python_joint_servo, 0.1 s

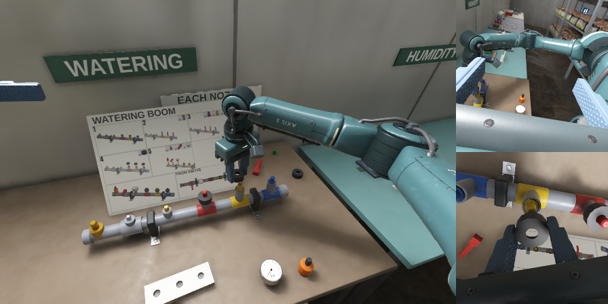R joints 77 33 -76 85 -101 96 -154, 523 -170 144, 0 -1 -100, -39 92 -1, 37. L joints 42 28 5 116 -59 88 -23, 362 141 449, -8 -99 -7, -100 8 0, 110. Torso joints 456. Base. Camera 113 -24 548, 77 -22 -60, -28 -96 0
right.servo_j([1.348, 0.583, -1.331, 1.478, -1.771, 1.672, -2.684])
right.gripper.move(0.037)
left.servo_j([0.741, 0.495, 0.094, 2.018, -1.037, 1.535, -0.398])
left.gripper.move(0.110)
torso.move(0.456)
base.move(0.000, 0.000, 0.000)

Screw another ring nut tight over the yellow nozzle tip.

right.servo_j([1.345, 0.595, -1.330, 1.502, -1.770, 1.674, -2.669])
right.gripper.move(0.033)
left.servo_j([0.741, 0.494, 0.094, 2.019, -1.037, 1.534, -0.398])
